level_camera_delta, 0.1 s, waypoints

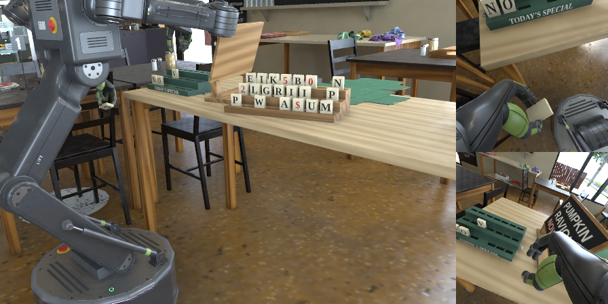R -200 140 1688, -18 94 30, 76 -6 64, 30, tips 15 24 124, 23 69 125, 6 69 125, -10 40 66, -21 39 59. L -537 369 1812, 2 84 -54, -62 -41 -67, 31, tips 15 -22 124, 24 -68 125, 6 -68 125, -10 -43 56, -22 -41 51. Base. Camera 1127, -1 32 95, 100 4 0

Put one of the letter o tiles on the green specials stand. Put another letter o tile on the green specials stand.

R500482516508482494501t500500500i500500500m500501500r500500499l500500500 L520424493491514484485t502481495i499509498m500509497r500501500l501500501 B500501500
